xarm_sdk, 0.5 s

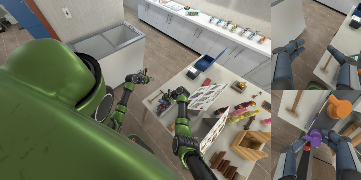R 527 78 171, 0 0 -100, 48 -88 0, 27, tips 0 -23 145, 12 21 147, -12 20 146. L 576 332 306, 72 27 -64, 35 -94 0, 61, tips 0 39 145, 12 -38 147, -12 -38 146. Base. Camera 86 46 1008, 39 33 -86, 65 -76 0
right.set_servo_cartesian([526.5, 78.2, 170.9, -180.0, 0.0, 28.7])
right.set_gripper_position(184)
right.move_thumb(0.0, -23.4, 145.2)
right.move_index(11.5, 21.4, 146.6)
right.move_middle(-11.5, 20.4, 146.2)
left.set_servo_cartesian([575.8, 332.0, 306.2, -179.9, -50.2, 20.4])
left.set_gripper_position(408)
left.move_thumb(0.0, 39.4, 145.4)
left.move_index(11.5, -38.2, 146.6)
left.move_middle(-11.5, -38.2, 146.4)
base.move(0.0, 0.0, 0.0)

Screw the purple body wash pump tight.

right.set_servo_cartesian([526.3, 78.3, 171.0, -180.0, 0.1, 28.5])
right.set_gripper_position(271)
right.move_thumb(0.0, -30.2, 145.2)
right.move_index(11.5, 28.5, 146.6)
right.move_middle(-11.5, 27.7, 146.2)
left.set_gripper_position(410)
left.move_thumb(0.0, 39.3, 145.1)
left.move_index(11.5, -38.5, 146.6)
left.move_middle(-11.5, -38.3, 146.2)
base.move(0.1, -0.1, 0.0)
